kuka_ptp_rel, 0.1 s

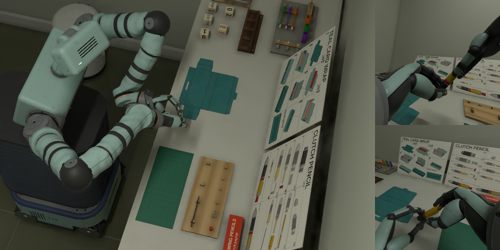R joints 137 72 -98 124 -115 52 -82, 533 -32 159, -4 61 -79, 99 -7 -11, 28, tips 12 19 105, 18 60 105, 4 60 105. L joints 141 30 -120 134 82 -143 -106, 528 4 120, 80 -47 -38, -60 -63 -49, 10, tips 13 -27 105, 18 -50 105, 5 -49 105. Torso joints 93. Base. Camera 791 -1051 1777, -11 52 -84, 97 24 2

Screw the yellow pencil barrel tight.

R: PTP_REL {A1 -0.66, A2 0.22, A3 0.29, A4 -1.06, A5 2.56, A6 -1.70, A7 -3.60}
R: GRIP(21.9)
R: SET_thumb({thumb_x 0.9, thumb_y 6.0, thumb_z -0.1})
R: SET_index({index_x 0.0, index_y -5.2, index_z -0.3})
R: SET_middle({middle_x 0.0, middle_y -4.9, middle_z 0.0})
L: PTP_REL {A1 -0.02, A2 -0.01, A3 0.02, A4 -0.04, A5 -0.04, A6 0.04, A7 -0.06}
L: GRIP(0.0)
